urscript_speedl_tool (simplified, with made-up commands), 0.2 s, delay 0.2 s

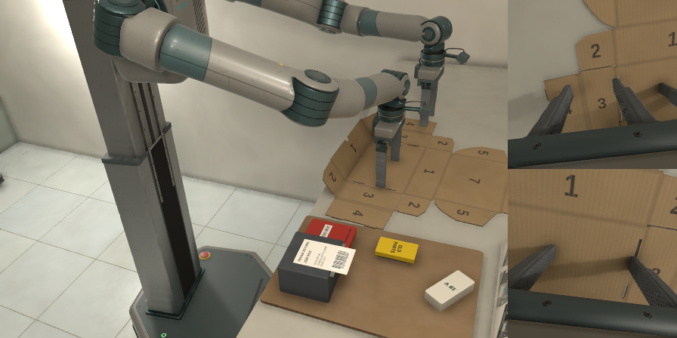R 295 828 1180, 1 100 0, -48 0 -88, 128. L 446 771 1358, -2 100 -8, -49 -8 -87, 70. Base. Camera 843, -6 55 83, 100 10 0

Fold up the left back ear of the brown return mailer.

right: speedl(in_tool([0.002, 0.002, 0.001, 0.00, 0.00, 0.00]), a=5)
right: rq_move(0)
left: speedl(in_tool([0.043, 0.016, 0.078, 0.00, 0.00, 0.00]), a=5)
left: rq_move(116)
set_base([0.000, 0.000, 0.00])
